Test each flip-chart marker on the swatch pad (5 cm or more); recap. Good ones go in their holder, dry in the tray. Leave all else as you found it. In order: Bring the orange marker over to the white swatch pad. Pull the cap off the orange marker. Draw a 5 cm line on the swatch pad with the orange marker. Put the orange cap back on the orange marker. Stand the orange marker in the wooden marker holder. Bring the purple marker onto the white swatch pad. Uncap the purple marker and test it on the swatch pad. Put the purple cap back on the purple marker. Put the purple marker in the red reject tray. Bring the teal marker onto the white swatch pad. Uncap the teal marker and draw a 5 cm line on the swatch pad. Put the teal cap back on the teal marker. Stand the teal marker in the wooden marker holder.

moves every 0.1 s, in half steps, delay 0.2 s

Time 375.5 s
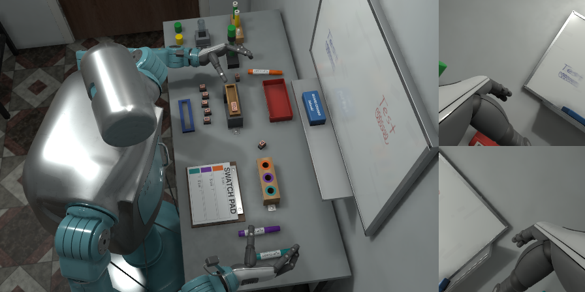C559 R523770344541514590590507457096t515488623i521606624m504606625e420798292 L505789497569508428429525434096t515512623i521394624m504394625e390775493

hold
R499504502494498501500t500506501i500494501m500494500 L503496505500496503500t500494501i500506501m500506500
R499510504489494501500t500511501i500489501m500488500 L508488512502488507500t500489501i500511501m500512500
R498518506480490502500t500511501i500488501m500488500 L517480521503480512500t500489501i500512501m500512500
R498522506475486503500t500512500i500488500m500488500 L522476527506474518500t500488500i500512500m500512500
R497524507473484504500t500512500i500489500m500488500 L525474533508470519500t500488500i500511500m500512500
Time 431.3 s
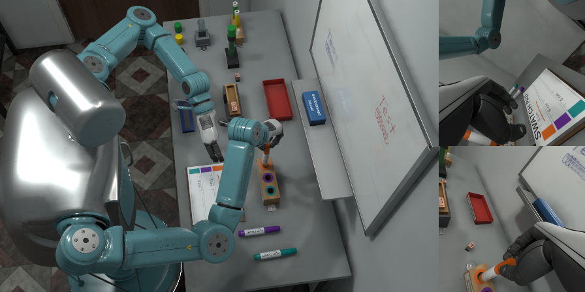C559 R525788422500600500577500564009t515532624i521555625m504557625e485766342 L488806426523594474480530593030t515476624i521431625m504431625e429758516

L502496507
L502498501499500504500
L500500500
hold
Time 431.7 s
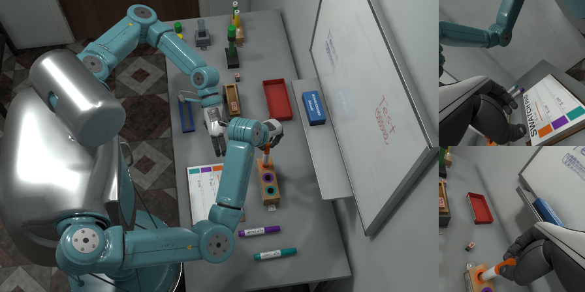C559 R525788422500600500577500564009t515532624i520555625m504557625e485766342 L489805430509595469474533591030t515476624i521431625m504431625e430757517

hold
R502504501503500500500
R503508502504502501500
R503510502
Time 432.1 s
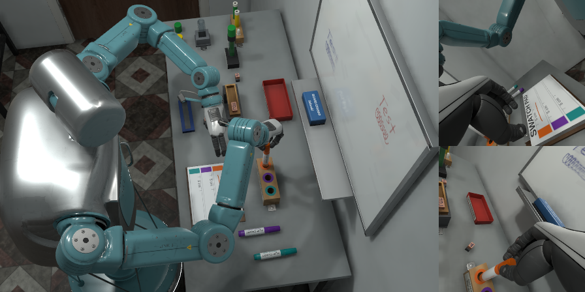C559 R525788422500600500577500564009t515532624i520555625m504557625e485766342 L489805430509595469474532591030t515476624i521431625m504431625e430757516

R502508501
R499512502
R500514500
hold
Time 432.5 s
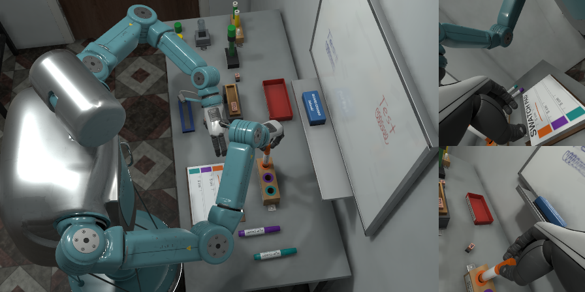C559 R526790423500600502578499563009t515532624i520555625m504557625e485767342 L489805430509595469474532591030t515476624i521431625m504431625e430757516

hold
hold
R500516500
R500530500
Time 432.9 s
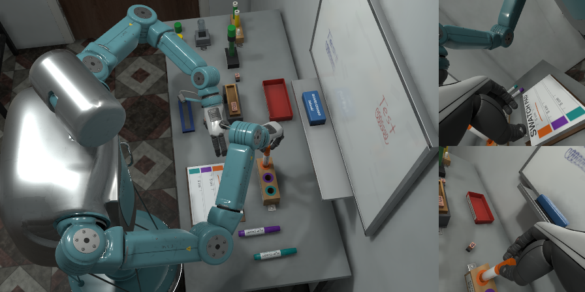C559 R526791423500600502578499563009t515532624i520555625m504557625e484768342 L489805430509595469474532591030t515476624i521431625m504431625e430757516

R500536500
R500532500
R500526500
R500516500
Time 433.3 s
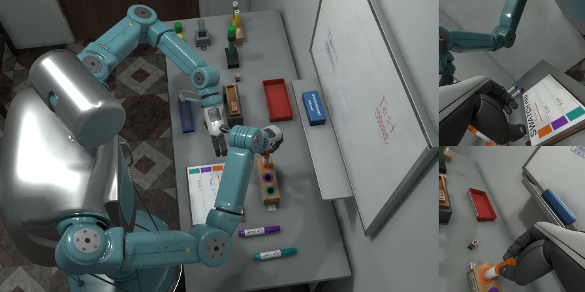C559 R526797423500600501578499563009t515532624i520555625m504557625e483770341 L489805430509595469474532591030t515476624i521431625m504431625e430757516

R500508500t500515495
hold
hold
hold
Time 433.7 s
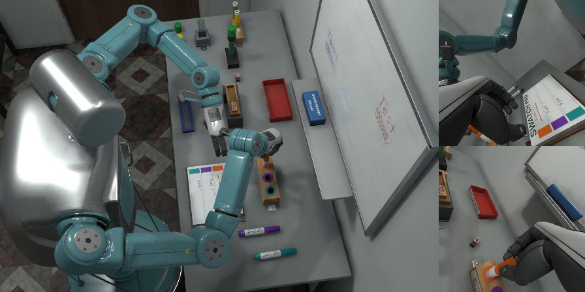C559 R526800423500600502578499563009t515532624i520555625m504557625e482772341 L489805430509595469474532591030t515476624i521431625m504431625e430757516

hold
Rt501507498i500494498m501498499
R500498500t501500500i500499500m500499500
Rt500499500i500501500m500501500
R499494502t500499500i500502500m500502500
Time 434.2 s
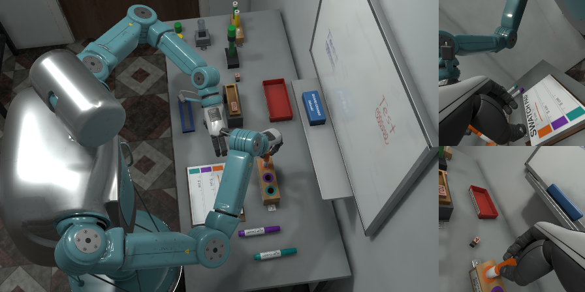C559 R526800423500600502578499563009t514532624i521555625m504557625e482772341 L489805430509595469474532591030t515476624i521431625m504431625e430757516

R499476502t500499500i500502500m500503500
R498456496501498498500t500498500i500503500m500503500
R498454480505490491500t500492500i500511500m500510500
R496464461507480485500t500493500
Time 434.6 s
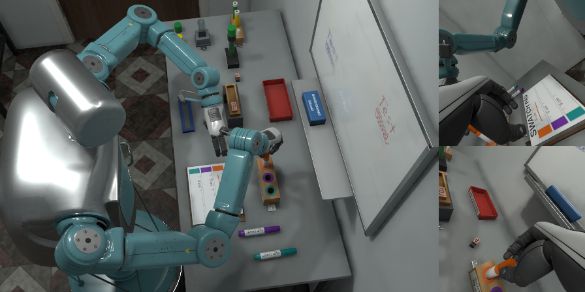C559 R526798423500600501578499563014t514530624i521558626m504559625e483771341 L489805430509595469474532591030t515476624i521431625m504431625e430757516

R491482447508474481500t501497500
R489496443509470479500
R490508438508468481500e482518404
R491514434505466481500
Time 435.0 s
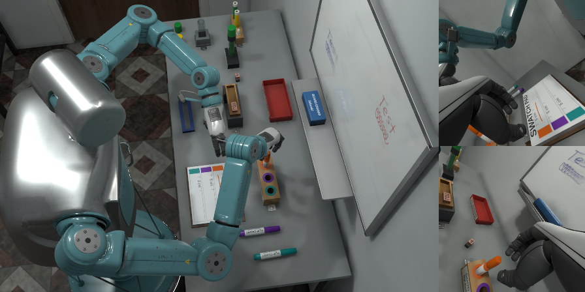C559 R525790416509599507569489572030t514524624i521568626m504569625e483772331 L489805430509595469474532591030t515476624i521431625m504431625e430757516

R492520430502464484500
R492524430500464487500
R492526430499462489500
R492528427497462490500
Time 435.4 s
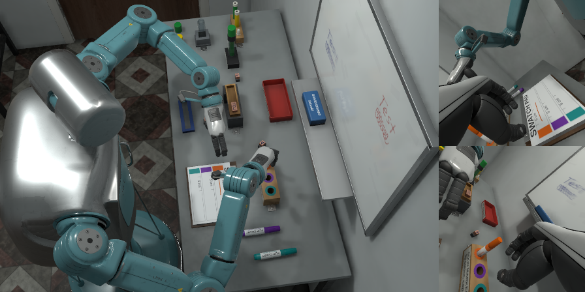C559 R523793402521597515546477586030t515525624i521569626m504569625e478775311 L488805430509595469474532591030t515476624i521431625m504431625e430757516

R493530425495462491500
R493530428495462491500
R493530428495462491500
R492530430493464492500
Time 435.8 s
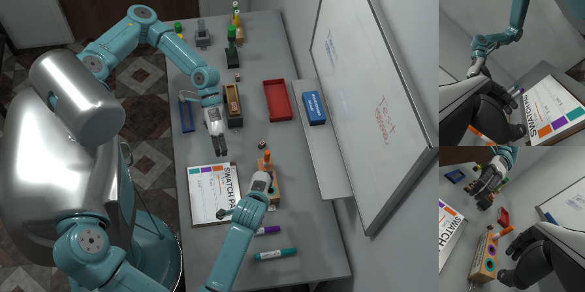C559 R522799387524595519519476595030t515525624i521569626m504569625e472773294 L489805430509595469474532591030t515476624i521431625m504431625e430757516

R494524444495472493500
R494518462497480495500
R498510480497488498500
hold
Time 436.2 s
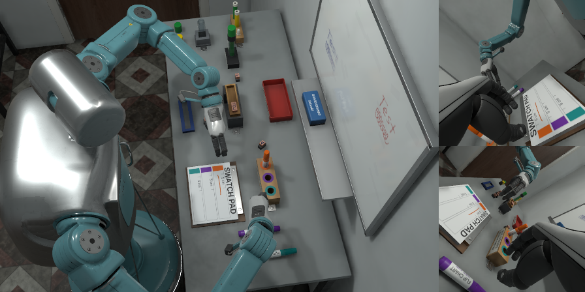C559 R520804373525594522494479598030t515525624i521569626m504569625e467771285 L489805430509595469474532591030t515476624i521431625m504431625e430757516

hold
hold
hold
hold
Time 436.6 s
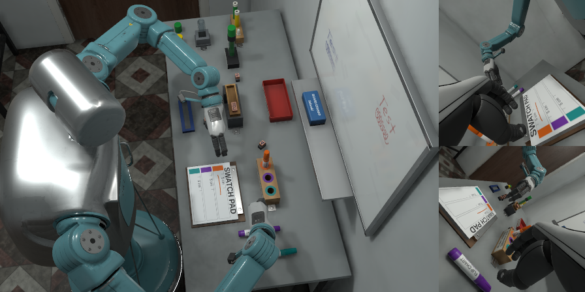C559 R520806370525594522488481597030t515525624i521569626m504569625e466771284 L489805430509595469474532591030t515476624i521431625m504431625e430757516

hold
hold
hold
hold
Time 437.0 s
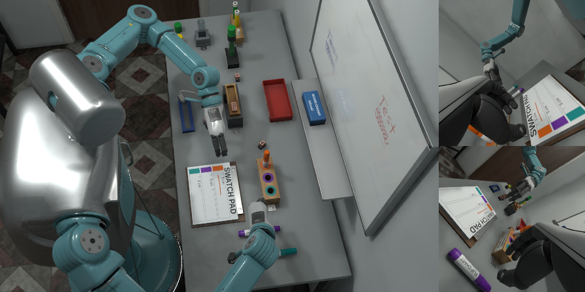C559 R520806370525594522488481597030t515525624i521569626m504569625e466771284 L489805430509595469474532591030t515476624i521431625m504431625e430757516

hold
hold
R497510500495500506500
R493522499490498512500
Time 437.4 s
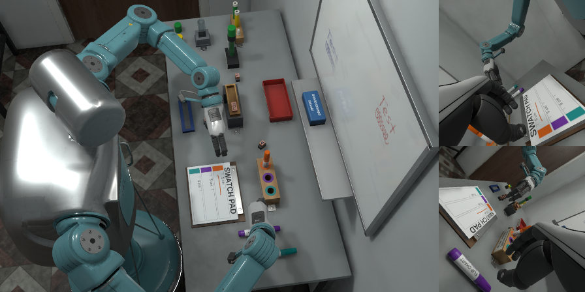C559 R520806371525594522488481597030t515525624i521569626m504569625e466771284 L489805430509595469474532591030t515476624i521431625m504431625e430757516

R489536501484496520500
R486548502482496526500
R488556503482498526500
R489562501483498522500
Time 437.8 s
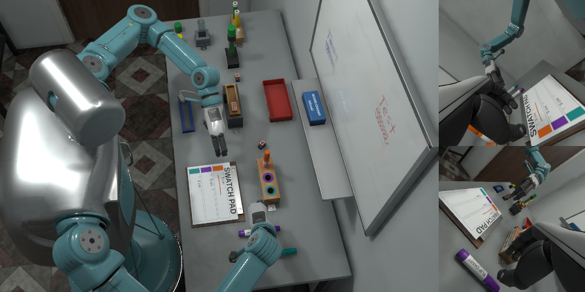C559 R518810370516597516488486598030t515525624i521569626m504569625e469771287 L489805430509595469474532591030t515476624i521431625m504431625e430757516

R492560501489498514500
R497552500495498506500
R498538499
R500522500
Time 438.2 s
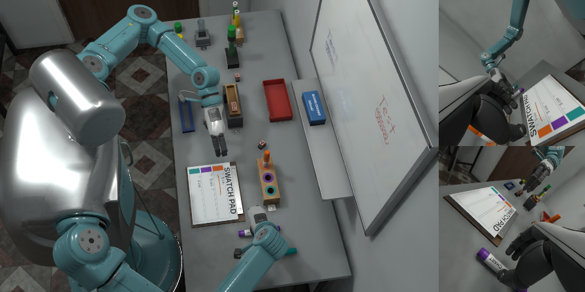C559 R515823370500600504488496599030t515525624i521569626m504569625e472774294 L489805430509595469474532591030t515476624i521431625m504431625e430757516

R500510500
hold
hold
Rt500505500i500493500m500495500
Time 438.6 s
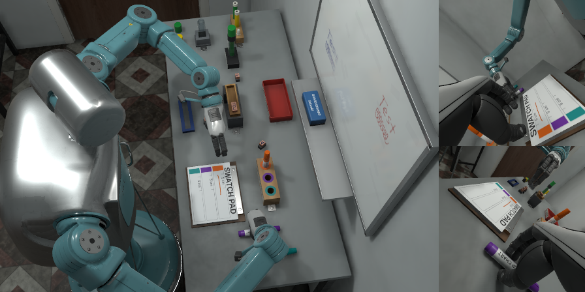C559 R515828370500600504487496599030t515524624i521569626m504569625e471776295 L488805430509595469474532591030t515476624i521431625m504431625e430757516

R503502500
Rt500505500i500493500m500495500
Rt500505500i500493500m500495500
Rt500505500i500493500m500495500
Ri500493499m500495500
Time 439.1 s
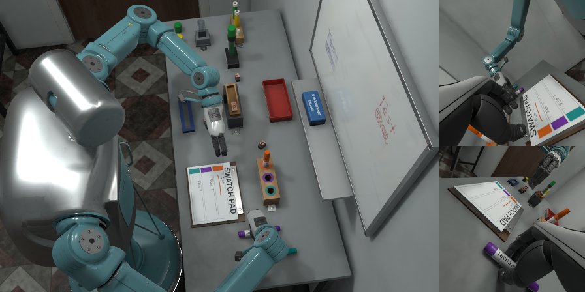C559 R515828370500600503487497599021t516527624i521562626m504564625e471776296 L488805430509595469474532591030t515476624i521431625m504431625e430757516

Rt499501500i500498499m500494500
Rm500494500
R500502500t500509498i500493498m500499499
Rt501515496i499489497m501498498
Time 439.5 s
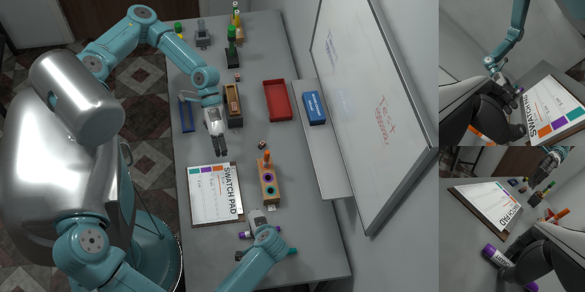C559 R515828370500600503487497599016t516528625i521558626m504559626e471776296 L488805430509595469474532591030t515476624i521431625m504431625e430757516

R500498500t501521494i499487496m501496497 Lt500502500i500498500m500498500
R496480502t501519494
R488460508502500497500i499487495e504482485
R466456527506498489500
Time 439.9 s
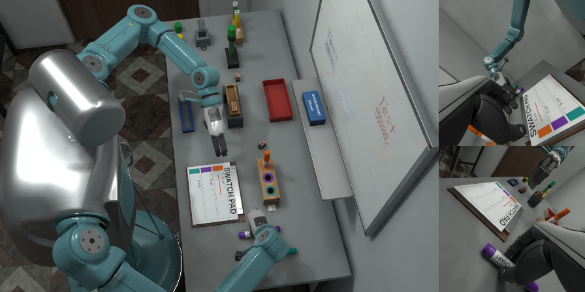C559 R515828370500600503487497599014t515529625i521557626m504559626e471776296 L489805430509595469474532591031t515476624i521431625m504430625e430757516

R440462547509496482500t502518495
R421472560509494479500
R418478565509492482500 L500502497
R418488567506492492500 L501508480506500502500
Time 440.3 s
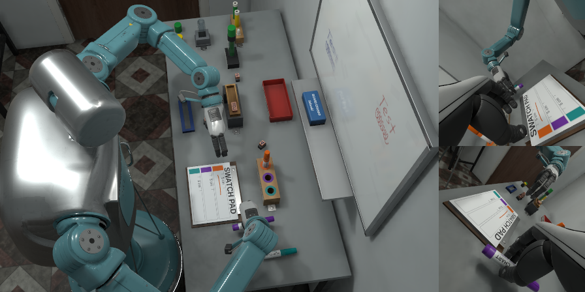C559 R508820376507600507486494599014t515530625i521557626m504559626e470774292 L489805430509595469474532591034t514478624i521429625m504429625e430757516

R419494569500492503500 L501518460515500504500
R421500570493492512500 L504528437525500507500
R425508568489492520500 L504536421531500509500
R438522555489492520500 L505542417529500508500
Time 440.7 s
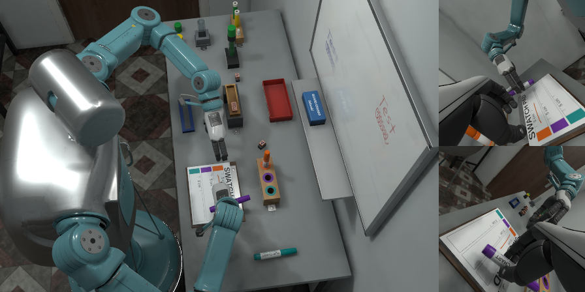C559 R491817390513598511480492598014t515530625i521557626m504559626e469778295 L489807426507596473473527592034t514478624i521429625m504429625e434758514

R453534542490494515500 L506546425526498506500
R474536523 L506550448516498502500
R491528508 L505550471
R497516500502500501500t503518494 L502542488500500500500
